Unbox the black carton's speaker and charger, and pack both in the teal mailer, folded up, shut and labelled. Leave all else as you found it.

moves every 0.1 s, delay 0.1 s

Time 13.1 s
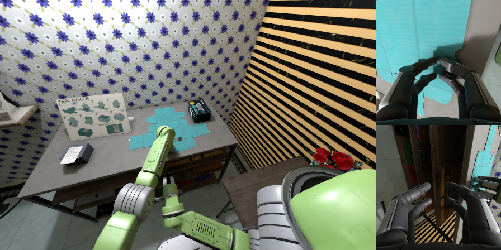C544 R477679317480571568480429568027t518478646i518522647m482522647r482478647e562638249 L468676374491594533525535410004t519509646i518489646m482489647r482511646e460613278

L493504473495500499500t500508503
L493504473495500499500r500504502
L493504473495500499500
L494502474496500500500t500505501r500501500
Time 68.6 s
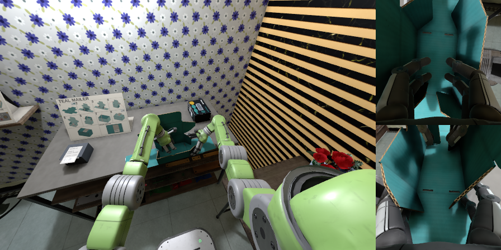C544 R504673377428564474464498593126t518432648i518577645m482558648r482440650e547613319 L476661367528595511535500406029t519522647i518477647m482478646r482522646e454603284

L486502496
L477503492
L473503490
L475503491
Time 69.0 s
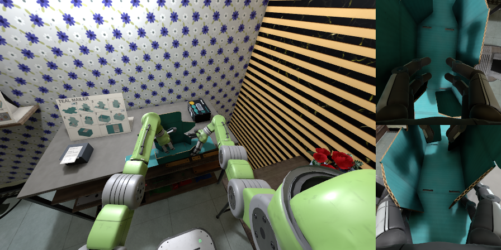C544 R504673377428564474464498593126t518432648i518577645m482558648r482440650e547613319 L472660366525596510535500406029t519522647i518477647m482478646r482522646e453603283

L479503492
R499515491 L482502494
L484502495
L486495496500499498500
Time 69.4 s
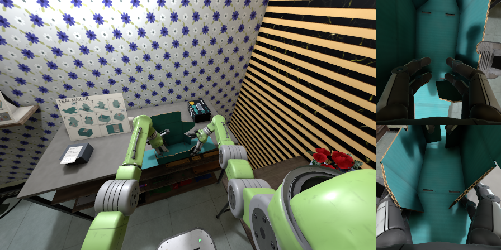C544 R504673377428564473463498593126t518432648i518577645m482557648r482440650e547613319 L464661363526596510535500406029t519522647i518477647m482478646r482522646e449605280

L493476498502499493500
L494461498504500488500
L480464491505500486500e483495487
L466479480505499486500t500496500i500504500m500504500r500496500
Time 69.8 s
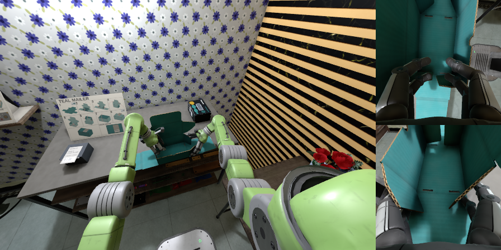C544 R504673377428564473463498593126t518432648i518577645m482557648r482440650e547613320 L460652361534593513535500406029t519522647i518477647m482478646r482522646e446602277

L463495469506497485500t500495500i500510500m500509500r500491500
Re498503500 L467505460507495485500t500495500i500505500m500505500r500495500e487523455
L473513454507493485500t500495500i500506500m500505500r500495500
L477518451507492485500t500495500i500504500m500504500r500496500
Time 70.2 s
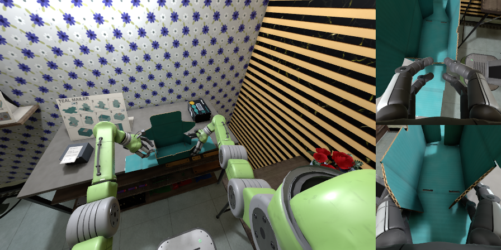C544 R504673377428564473463498593126t518432648i518577645m482557648r482440650e548612320 L447647350551583523539502408018t519517647i518484647m482484647r482516647e439607263

L480523452508491485500t500495498i500509497m500508497r500492497
L483530456508491485500t500499500i500501500m500501500r500499500
L486540465508492485500t500496499i500507498m500506498r500494498
L488548475508492485500t500488495i500516492m500516493r500484493
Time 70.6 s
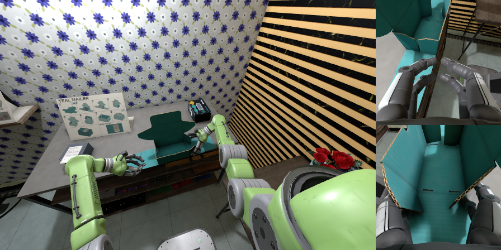C544 R504673377428564473463498593126t518433648i518577645m482558648r482440650e548612320 L438655330563567540551503414006t519512646i518490645m482489645r482510645e442616242

L492554487507492485500t500501501i500499501m500499501r500501501
L496550496506492487500t500503501
L498529500504495493500t500504502
L500510500
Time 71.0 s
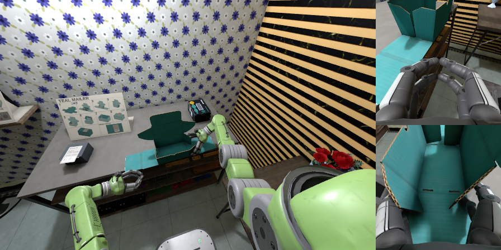C544 R504673377428564473463498593126t518433648i518577645m482558648r482440650e548612320 L435675324570547554561500421003t519510646i518492645m482491645r482509645e443625237

hold
hold
L500500501
Lt500501500i500498500m500499500r500501500
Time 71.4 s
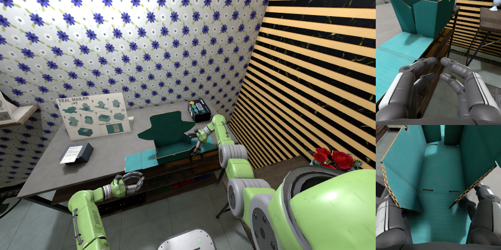C544 R504673377428564473463498593126t518433648i518577645m482558648r482440650e547612320 L435678324570545556562500422007t519512646i518489647m482488646r482512646e442626237

L501507502501496495500t500505500i500494500m500495500r500505500
L504515504503490488500
L506520505504486483500i500496500
L507521506504485482500
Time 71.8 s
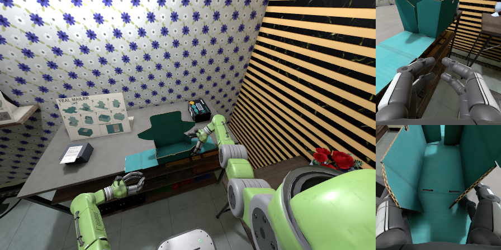C544 R504673377428564473463498593126t518433648i518577645m482558648r482440650e548612320 L435680325569538561567496426015t519515646i518485647m482485646r482515646e443628236

L507519508504485481500
L508515512504485482500
L507509518503487486500
L506504522502491490500
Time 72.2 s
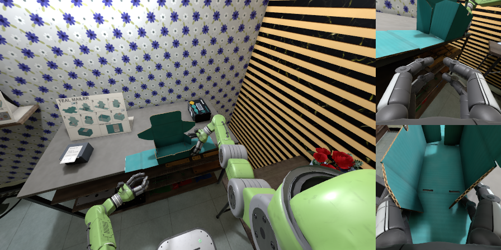C544 R504673377428564473463498593126t518433648i518577645m482558648r482440650e548612320 L438687329562516577578481441018t519517646i518483647m482483646r482517646e444634236

L505496523502495495500
L504490519
L501483513500500502500
L499480505500500504500
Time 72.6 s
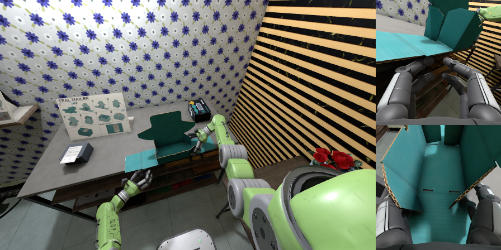C544 R504673377428564473463498593126t518433648i518577645m482558648r482440650e548612320 L440686338556509582581475447018t519517646i518483647m482483646r482517646e443635238

L497481502501501511500
L495486501501503518500t500501500i500498500m500499500r500501500
L494489501502505521500i500498500
L495490501503506521500i500498500
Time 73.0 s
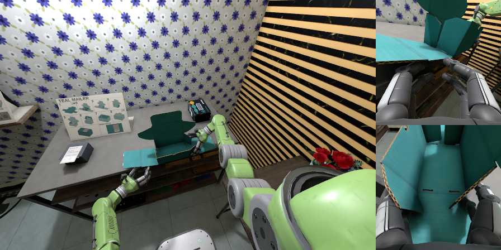C544 R504673377428564473463498593126t518433648i518577645m482558648r482440650e547612320 L439679339556517581583487446018t519517646i518483647m482483647r482517646e446632235

L495490502504507520500i500498500m500499500r500501500
L496491502505509520500
L496490503506510519500
L497490503505511519500t500502500i500498500m500498500r500501500
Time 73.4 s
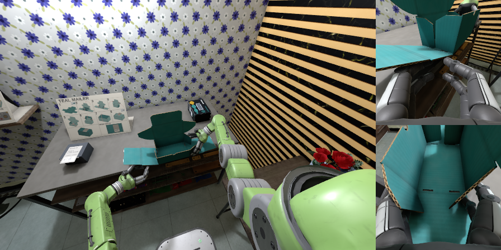C544 R504673377428564473463498593126t518433648i518577645m482558648r482440650e548612320 L437675339557529577577515437020t519518647i518482647m482483646r482518646e446630235

L496490503506511519500t500505500i500494500m500496500r500504500
L495490504507512518500t500504500i500494500m500496500
L495490505507513517500i500494500
L495489506507513517500
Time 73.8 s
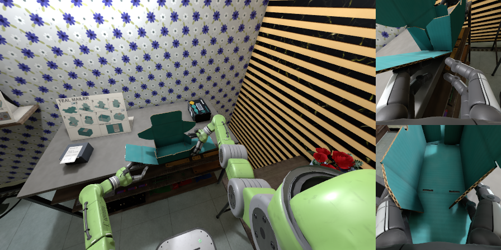C544 R504673377428564473463498593126t518433648i518577645m482558648r482440650e548612320 L435672340560539570558540429027t519521647i518479646m482480646r482520647e444629237

L495489505507513517500
L495490505507513516500t500502500i500497500m500498500r500502500
L495490505507514516500t500507500i500491500m500493500r500507500
L495490505508514516500i500491500r500507500
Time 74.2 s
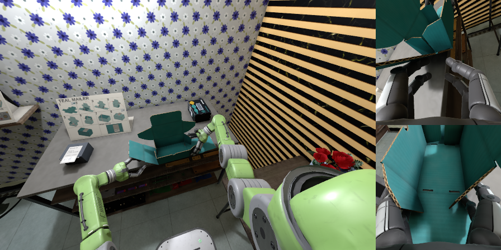C544 R504673377428564473463498593126t518433648i518577645m482558648r482440650e548612320 L433667342562546563532559426031t519522647i518475646m482478646r482522647e441628242

L497489506508514515500i500491500
L499488508508515514500
L501487509507516514500
L502487509507517513500i500499501
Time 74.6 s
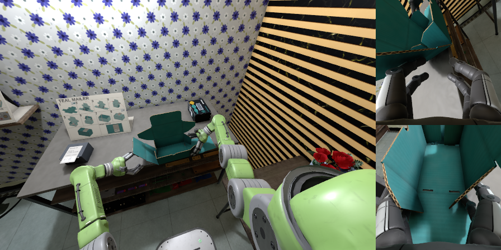C544 R504673377428564473463498593126t518433648i518577645m482558648r482440650e548612320 L432663344563553556502571430045t519529647i518467646m482472647r482529647e437626247

L502487509508517513500i500500501
L502488508508517513500t500502500i500499501m500498500r500502500
L506489509508516513500t500505500i500495500m500495500r500505500
L511490512509516513500m500495500
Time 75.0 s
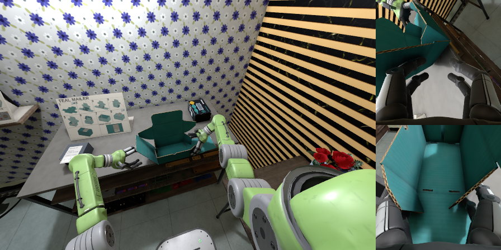C544 R505673377428564473463498593126t517432648i518577645m482557649r482440650e548612320 L432657347565560547472576442045t519529647i518468647m482471647r482529647e434623254

L514491513509516514500
L515491514509516514500r500501500
L516491515509515514500t500506500i500488500m500494500r500506500
L517492515509515513500t500507500i500485500m500493500r500507500
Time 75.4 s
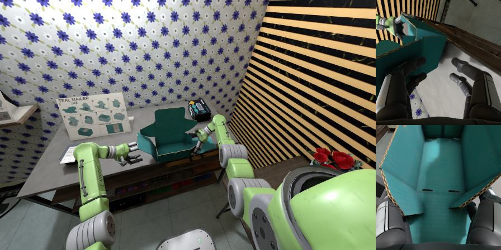C544 R505673377428564473463498593126t517432647i518580644m482557649r482440650e548612320 L436654351564566541449575459050t519533647i518468646m482467646r482533647e434621260

L521495514506511512500i500484500m500494500
L523499513501504511500
R499516491 L526502512498500509500
L527503512497499508500i500495500
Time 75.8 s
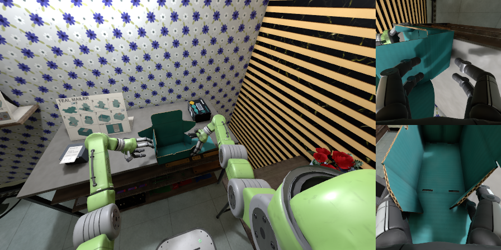C544 R504673377428564473463498593126t518433648i518577645m482558648r482440650e548612320 L444651357557574536429566478068t519540647i518456646m482460646r482540647e436620264

L527504512497500508500i500495500
L527504512497500509500i500497500
L519503508498499507500i500500501
L509502504i500502501
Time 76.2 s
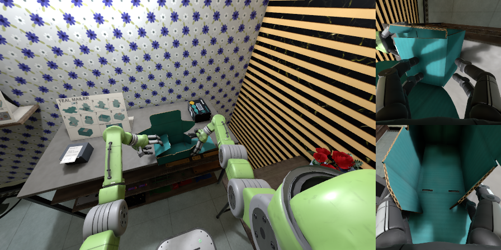C544 R504673377428565473463498593126t518433648i518577645m482558648r482440650e548612320 L454652362548581533421556476071t519540647i518453646m482460646r482540647e442618268

R499515491 Li500498500
Lt500495500i500506500m500506500r500494500
Rt500504501i500487504m500498501 Lt500493499i500510499m500510499r500490499
R498514491t500502500i500494502m500499500r500501500 L500501501500500499500i500511500
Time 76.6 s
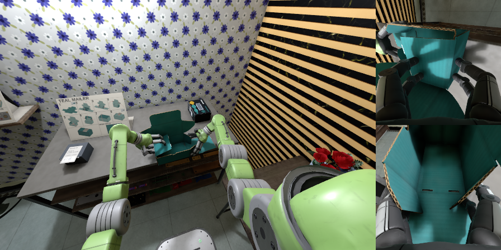C544 R504673377429565473463498593126t518433648i518577645m482558648r482440650e547612320 L456653363546583533420554475071t519541647i518453646m482461647r482539647e443618269

R497513492498499499500t500499500i500501500m500501500r500499500e498503500 Lt500492499i500510500m500507499r500492499e499506501
R496513492498500500500i500501499e498506497 L500500501t500492500i500508500m500505500r500492499e500505501
R496512493t500498500i500502499m500502500r500498500 L500500500501500499500i500505500
R495511493497501500500t500498501i500502499m500503501r500497501 Lt500495500i500501500m500501500r500496500
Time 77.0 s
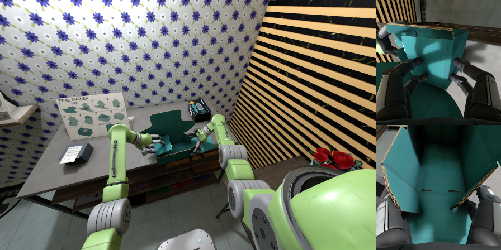C544 R504672377429565474464498593126t518431647i518579644m482558648r482439650e547612319 L456652362546583533420555474059t519536646i518462646m482471646r482533646e442619269

R494510494t500496500i500504498m500506501r500494500 L501501501t500498500i500499500m500498500r500499500
R494509494498501500500t500490496i500507495m500521497r500483495 L501501501500500499500m500496500r500501500
R494509495498501500500t500490495i500504497m500525494r500482492 Lt500499500i500498500r500501500
R494507496497501500500t501491495i500501499m500526492 L502502502499500503500i500498500m500497500r500501500
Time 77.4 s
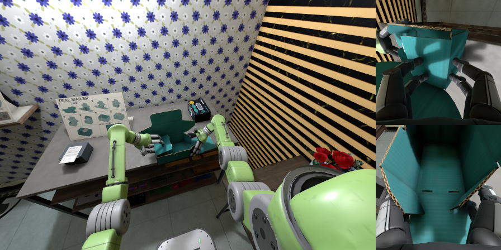C544 R503672376428565475466497594126t518426647i518582642m482562649r482432649e547613318 L455652362547582533421555475057t519535646i518462646m482470646r482532646e442619269

R495502499497502500500t501495496i500498501m500517492r500495497 L503503503499500508500t500499500i500498500m500497501r500501500
R496500498498502500500t501498498i500497502 L504503502498499512500
R497497498499502500500i500497502m500497501r500502501 L505504501498499513500
R497497498t500501500m500492504 L505504501498499513500
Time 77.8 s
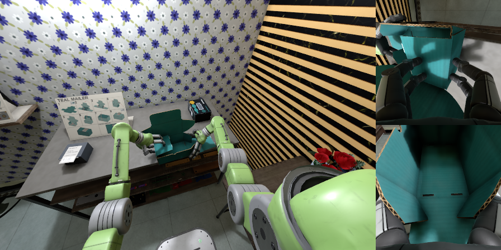C544 R502674375427564476468500595126t519417641i518584641m482588640r482420643e547614315 L456653362539587531416547473059t519535646i518460646m482467646r482534646e445618268

R497498499500501499500t500500499m500491504r500500501 L505505501498499513500t500499500
Rt500506503i500492503m500485506r500506502 L504505501498499509500
R499499499t500508504i500489504m500485506r500509503 L502503500499500504500t500499500m500499500
Ri500491504 Lr500500501
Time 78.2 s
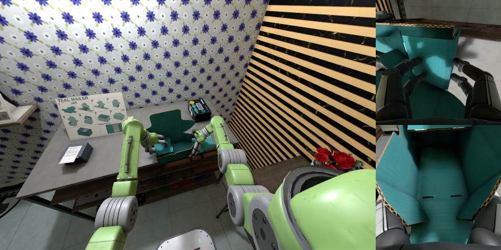C544 R501673375427564477470500595126t519418641i518583641m482579644r482421644e546614315 L457655363523593529410532471061t519536647i518460646m482466647r482535646e448618271

R499500498
Rt499504502i500493503m500490503r500505502
Rt499505503i500491504m500489504r500506503 Lt500499500r500499500
R499500498t500506503i500489504m500487504r500508503 L501503500500500504500
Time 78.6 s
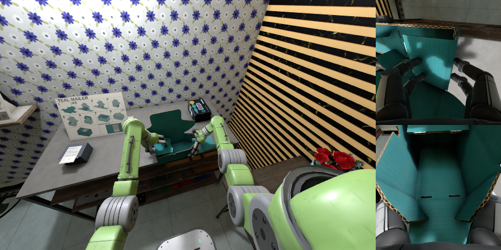C544 R501673376427564477470500595126t519424645i518577644m482573647r482430647e546614314 L457655363523593529409531471061t519536647i518459646m482466647r482535647e448617270

R499500499t500513505i500482507m500480503r500514504 L502506501499500509500t500499500r500500499
R500500499i500482507m500480502r500515503 L502508502499499512500t500501500i500499500m500499500r500501500
R500499499t500511503i500482506m500481502r500518503 L502509501498499513500r500501500
R500499500t500512503i500480506m500482502r500520503 L502509501498500514500i500499500
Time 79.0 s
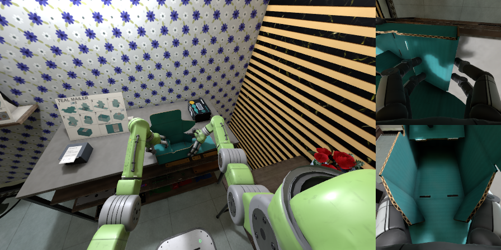C544 R501672376427564477470500596126t518429647i518573646m482566648r482434649e546613315 L458657364513595528407521471062t519537647i518459646m482466647r482536646e451617272

R500498501i500481505r500518503 L501508501498500514500m500501500
Rt501509503i500485505m500488502r500514503 L500509501499499511500t500498500i500503501m500503500r500497500
Rt501505501i500490503m500494501r500510502 L498509500500500507500t500493499i500510500m500510499r500490499
Rt501503501i500494502m500497500r500505501 L496510499500500503500
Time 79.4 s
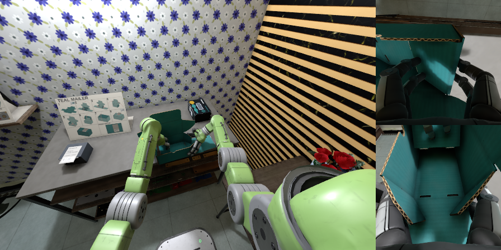C544 R501672377427565477470500595126t518429647i518573647m482563648r482435649e546613316 L458661364495597525405503470064t519538647i518458646m482466647r482537647e455617273

Rt500502501i500496502m500499500r500502501 L495510498t500494499i500511499m500508498r500490498
Rt500501501i500496502m499500500r500501500 L494509498t500493499i500511499m500508498r500489498
Rt500501500i500497501m499500500r500499499 L495509498t500493499i500511498m500509498r500488498
Ri500497501r500499499 L495507498t500492499i500511498m500510498r500488498
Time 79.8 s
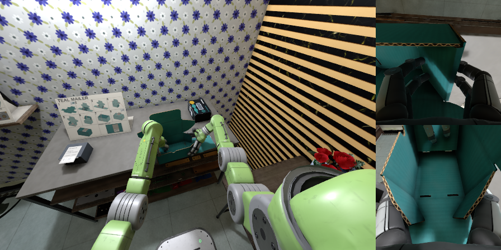C544 R501672377427565477470500595126t519428647i518575646m482565647r482434649e546613316 L456664364492597524405500470049t519531646i518466646m482474645r482530646e455619273

Rt500501500m499500500r500498499 L495506498t500492499i500511498m500510498r500487498
Ri500498501 L495504497501500497500t500492499i500511498m500511498r500487497
Rr500498499 L495501497502500495500t500492498i500511498m500512497r500486496
Rr500498500 L495500497502500494500t500491498i500510498m500513497r500486496
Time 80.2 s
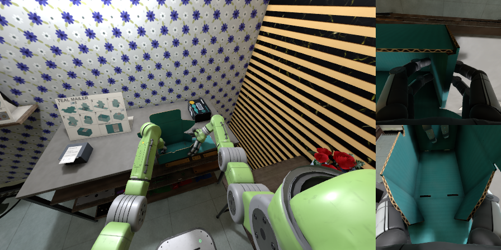C544 R501672377427565477470500595126t519428646i518575646m482566647r482433648e546613316 L454667364493597525405501470026t519521645i518479644m482483644r482520644e454621272

Rr500498500 L494499498502500493500t500491498i500510498m500513496r500486496
L495498498502500493500t500492498i500509497m500512496r500486496
Ri500498501 L495498497503500493500t500492498i500509497m500512496r500486496
R499500498t500501500i500499500 L495498497502500494500t500492498i500508497m500516494r500486495
